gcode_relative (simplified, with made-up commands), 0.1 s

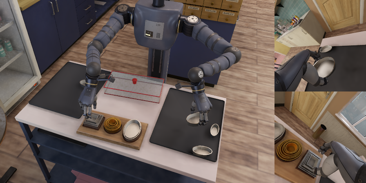R 758 -139 105, 0 0 -100, 100 5 0, 54, tips 15 12 125, 24 81 126, 6 81 126, -10 41 66, -21 40 59. L 622 380 110, 0 0 -100, -76 -64 0, 64, tips 15 -6 124, 24 -85 125, 6 -86 125, -10 -41 57, -22 -41 52. Base. Camera 1502 340 1039, -70 -22 -68, -32 95 2

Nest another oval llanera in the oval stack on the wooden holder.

T2 G91 G1 X0.0 Y0.0 Z0.0 A0.0 B0.0 C0.0 S49.2
M100 (base) 0.0 0.0 -1.2
